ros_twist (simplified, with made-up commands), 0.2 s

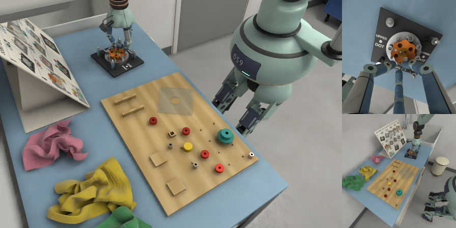R 449 -257 56, 0 0 -100, 1 -100 0, 17, tips 0 -16 146, 14 8 146, -14 8 147. Base. Camera 739 479 606, -38 -52 -77, -85 53 6

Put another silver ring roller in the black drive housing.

twist: {linear: {x: 0.000, y: 0.011, z: 0.092}, angular: {x: 0.00, y: 0.00, z: 0.00}}
gripper: {position: 0.021}
thumb: {thumb_x: 0.000, thumb_y: 0.000, thumb_z: 0.000}
index: {index_x: 0.000, index_y: 0.000, index_z: 0.000}
middle: {middle_x: 0.000, middle_y: 0.000, middle_z: 0.000}
cmd_vel: {linear: {x: 0.000, y: 0.000}, angular: {z: 0.00}}
